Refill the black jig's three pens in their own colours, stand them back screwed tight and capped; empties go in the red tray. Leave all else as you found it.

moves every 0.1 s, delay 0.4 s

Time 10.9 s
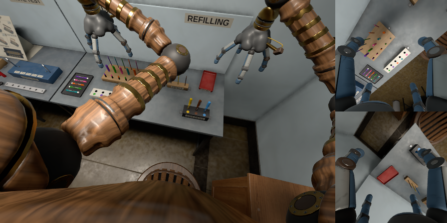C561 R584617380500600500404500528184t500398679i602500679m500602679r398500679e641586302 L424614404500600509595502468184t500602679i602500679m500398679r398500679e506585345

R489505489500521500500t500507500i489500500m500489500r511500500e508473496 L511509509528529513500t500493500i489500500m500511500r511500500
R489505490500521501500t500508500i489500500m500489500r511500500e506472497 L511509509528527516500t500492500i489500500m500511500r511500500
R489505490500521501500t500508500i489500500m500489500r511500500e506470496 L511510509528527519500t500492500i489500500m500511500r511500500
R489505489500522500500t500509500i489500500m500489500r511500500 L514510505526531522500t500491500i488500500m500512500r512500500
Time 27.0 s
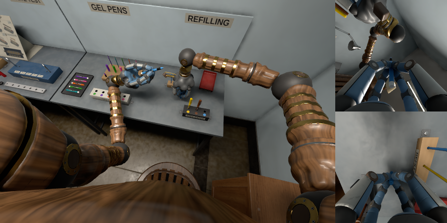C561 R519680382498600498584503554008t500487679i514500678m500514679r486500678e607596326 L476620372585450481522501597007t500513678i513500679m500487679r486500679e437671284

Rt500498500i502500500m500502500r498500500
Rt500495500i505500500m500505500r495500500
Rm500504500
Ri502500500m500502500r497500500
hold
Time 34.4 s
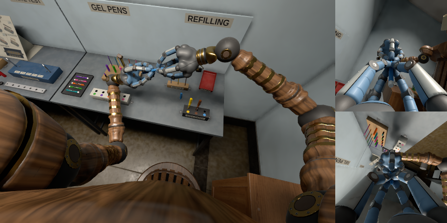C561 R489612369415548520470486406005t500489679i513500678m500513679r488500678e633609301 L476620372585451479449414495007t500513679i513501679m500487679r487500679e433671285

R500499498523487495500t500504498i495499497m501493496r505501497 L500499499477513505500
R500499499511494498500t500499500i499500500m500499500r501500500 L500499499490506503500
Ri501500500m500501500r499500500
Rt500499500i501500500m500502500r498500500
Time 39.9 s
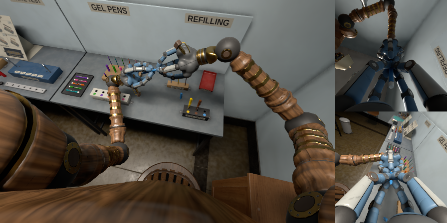C561 R490612369415549520535522591005t500488679i512500679m500513679r487500678e627619299 L476620372585451481552584514007t500513679i513500679m500486679r487500679e436671284

R500499499539477490500 L499499499461522509500
R501499498539478490500e503493502 L500499499461522509500
R501499498539478491500 L500499499462523509500
R501499499539477491500e503494501 L500499499462523509500
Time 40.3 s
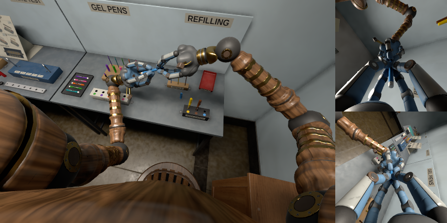C561 R490612369415549520501463593005t500488679i512500679m500513679r487500678e629616300 L476620372585451480533579448007t500513679i513500679m500486679r487500679e435671285

R500499499539477490500 L499499499461523509500
R500499499539477490500e503493502 L499499499460523510500
R500499498540477491500 L500500499460523510500m501511493
R501499498540477491500i488500493e503495501 L500499499460523509500
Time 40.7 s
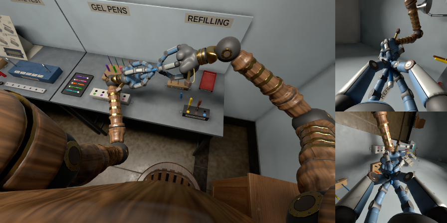C561 R490612369415549520466421550005t500488679i512500679m500513679r487500678e631614300 L476620372585452480498536407007t500513679i513500679m500486679r487500679e434671285

R501499498540477490500 L500499499460523509500
R501498499541477490500 L500499499460523510500
R500499499541476490500e502494501 L499500499460523510500
R500499498540476490500 L499500499460523509500
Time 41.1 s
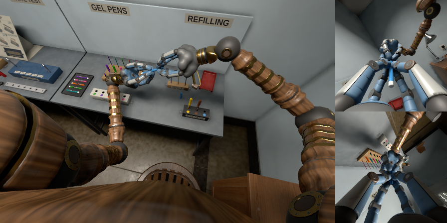C561 R490612369415549520448417482005t500488679i512500679m500513679r487500678e632611301 L476620372585452479463474411007t500513679i513500679m500487679r487500679e434671285

R501499498540477490500e503495500 L500499499460523509500
R501499498540477491500 L500500499460523510500
R501499499540477491500e503496500 L500500499460523510500
R501499499539477491500 L500500499460523509500
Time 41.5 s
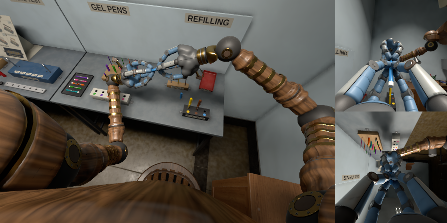C561 R490612369416550520456456422005t500488679i512500679m500513679r487500678e633609301 L476620372585451479447425461007t500513679i513500679m500486678r487500679e433671285

R501499498537479491500 L500499499463521509500
R501499498533481492500e501497500 L499499499468519508500i488499493m500510494
R501498498524486494500 L499499499476514506500
R502497499512493497500 L500500499488507503500
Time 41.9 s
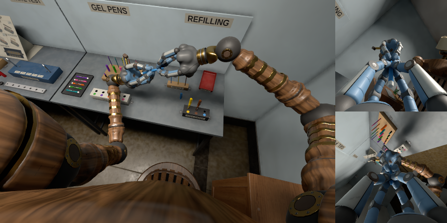C561 R490612369415549520486517402005t500488679i512500679m500513679r487500678e634607301 L476620372584451479458415531007t500513679i513500679m500486678r487500679e433671285

R503498498
hold
hold
hold
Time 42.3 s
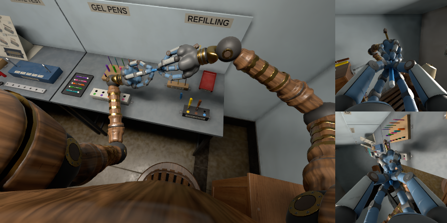C561 R491612368416550521513556418005t500488679i512500679m500513679r487500678e635606301 L476620372584450479479434572007t500513679i513500679m500486678r487500679e433671285

R506496497500500501500
R515492495
R526487493500501501500e516499482
R534487492499502501500e520496478
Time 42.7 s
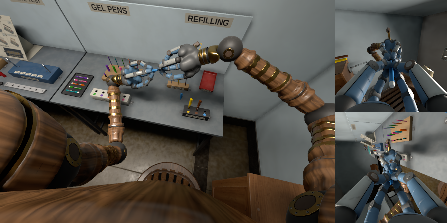C561 R491611368416550521514557419005t500488679i512500679m500513679r487500678e635606301 L476620372584450479479435573007t500513679i513500679m500486678r487500679e433671285

R538504498490506496500e519488483
R537524505480511491500e514477495
R533539511474515487500
R528546513473518484500 Lt500493496m501510495
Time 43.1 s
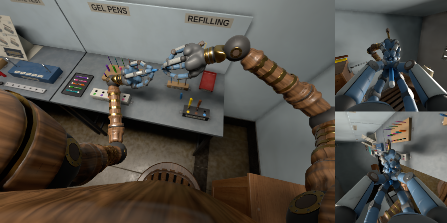C561 R500607366415548522512557419005t500488679i512500679m500513679r487500678e642605293 L476620372584450479479434573007t500513679i513500679m500486678r487500679e433671285

R526547513475521483500e497467520
R527547514477522483500e494470521
R527546513478524482500e489474524
R527546513480525481500e484477527
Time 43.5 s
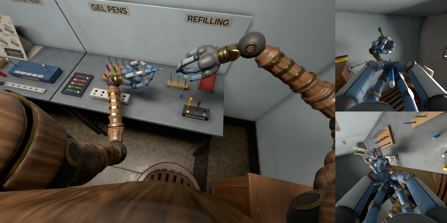C561 R516620370427566519501528404005t500488679i512500679m500513679r487500678e646594294 L476620372584450479479434573007t500513679i513500679m500486678r487500679e432671285

R526547513483526481500e481480528
R526548514485527481500
R526547514488528480500
R525547513490528480500
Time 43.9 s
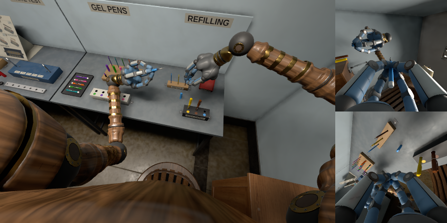C561 R529642375452587512469496405005t500488679i512500679m500513679r487500678e642584303 L476620372584450479479434573007t500512678i513500679m500486679r487500679e432671285

R521547511493524482500e471503525
R516545508496518486500e474507520
R509534504498510492500
R503521500500504496500
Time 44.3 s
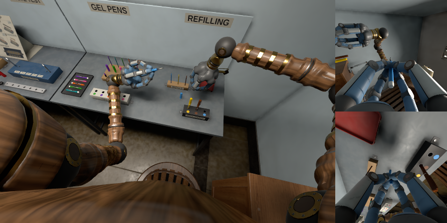C561 R542664382483598505431491428005t500488679i512500679m500513679r487500678e632581314 L476620372584450479479434573007t500512678i513500679m500486679r487500679e433671285

R500509498
R500502499
hold
hold
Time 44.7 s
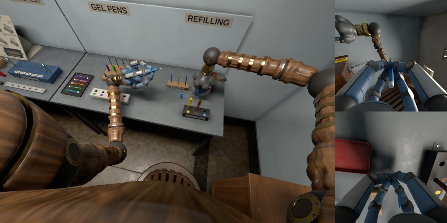C561 R549682385500600500416500446005t500488679i512500679m500513679r487500678e625584319 L476620372584450479479434573007t500512678i513500679m500486679r487500679e433671284

R500502499
R500505499501500499500
R500506499
R499506499t500506497i491500495m499492496r507499497
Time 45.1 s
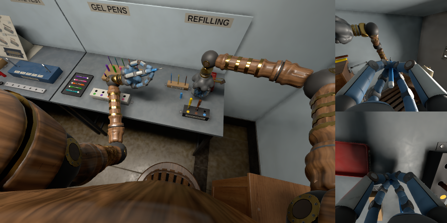C561 R549683385501600501416501446005t500488679i512500679m500513679r487500678e625585319 L476620372584450479479434573007t500512678i513500679m500486679r487500679e433671285

R500503499501500500500t500502499i497500499m500497499r502500499
Rt500499500i501500500m500501500r499500500
Rt500499500i501500500m500501500
Rt500498499i502500499m500502499r498500499
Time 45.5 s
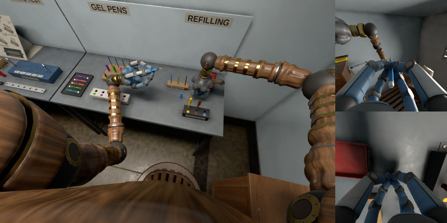C561 R549686385502600502416502446005t500488679i512500679m500513679r487500678e624586319 L476620372584450479479434573007t500512678i513500679m500486679r487500679e433671285

Rt500498500i502500500m500502500r498500500
Rt500495500i505500500m500505500r495500500
Rm500504500
Rm500502500r498500500
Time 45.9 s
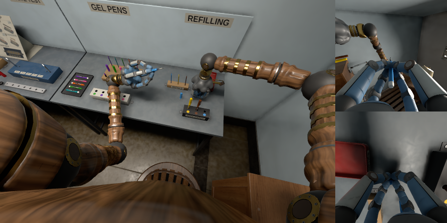C561 R549686385502600502416503446009t500486679i514500679m500515678r485500678e624586319 L476620372584450479479434573007t500512678i513500679m500486679r487500679e433671285

hold
R500498499
R500491499 Lm499510494
R499481498
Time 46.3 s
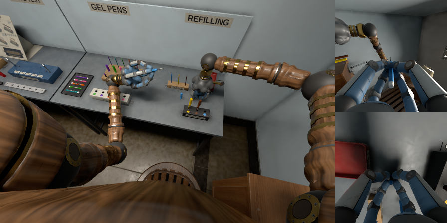C561 R549686385502600502416503446018t500481679i518500679m500519679r481500678e624586319 L476620372584450479479434573007t500512678i513500679m500486679r487500679e433671285

R497465497500500502500e505483500
R493452496501501505500e511479496
R484448491503502512500e519488487
R474449486504503519500e525502478
R470450484504504523500e525510475
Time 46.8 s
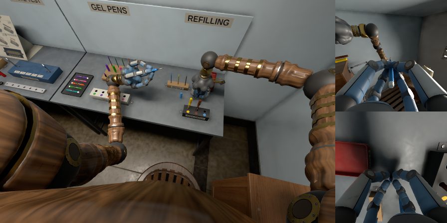C561 R548680384501600502416502446018t500481679i519500679m500519679r482500678e626582318 L476620372584450479479434573007t500512678i513500679m500486678r487500679e433671284

R469451484503504524500e523515474
R469451484503503525500e518521475 Lm501510495
R469451484503503525500e516524475 L500499499
R468451484503503525500e511526478
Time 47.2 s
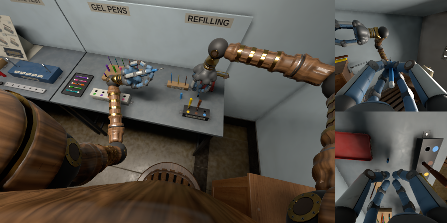C561 R539658381481598508415487449018t500481679i519500679m500518679r482500678e636580310 L476620372584450479479434573007t500512678i513500679m500486678r487500679e433671285

R468451484503503525500
R468451484502503525500
R467452485502502525500e498535485
R466457487502502523500
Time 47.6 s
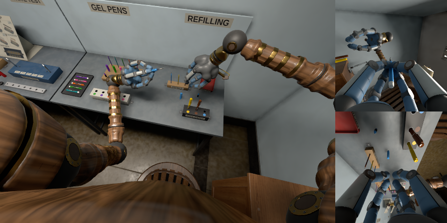C561 R525636374449585514421460453018t500481679i519500679m500518679r482500678e644588300 L476620372584450479479434573007t500512678i513500679m500486679r487500679e433671285

R466465489501502521500
R470481494501501514500
R478496499501500507500
R488501500
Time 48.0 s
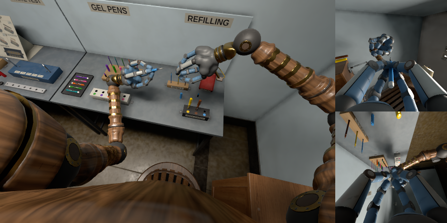C561 R510614368423561520438437454018t500481679i519500679m500518679r482500678e643601294 L476620372584450479479434573007t500512678i513500679m500486679r487500679e432671285

hold
hold
hold
R496502500
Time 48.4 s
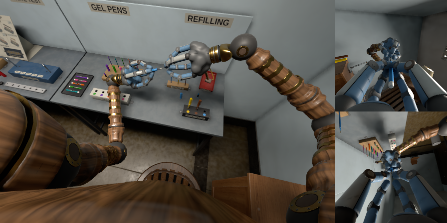C561 R498607367415547521449428454018t500481679i519500679m500518679r482500678e639608295 L476620372584450479479434573007t500512678i513500679m500486679r487500679e433671285

R490505502e495499507
R485508503499500500500
R483509504
R484508503500499500500
